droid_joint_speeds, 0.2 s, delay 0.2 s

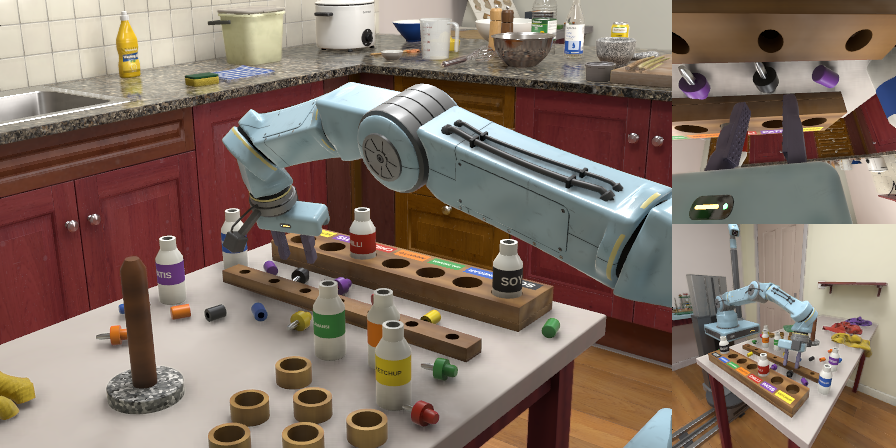R joints 3 71 -17 37 -24 76 48, 786 -162 55, 9 -34 -94, 97 25 0, 35. Torso joints 529. Camera -103 737 506, 63 -71 -31, -76 -65 -3

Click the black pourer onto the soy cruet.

[-0.01, 0.05, 0.01, 0.14, 0.05, -0.21, 0.14, 0.51, 0.001]
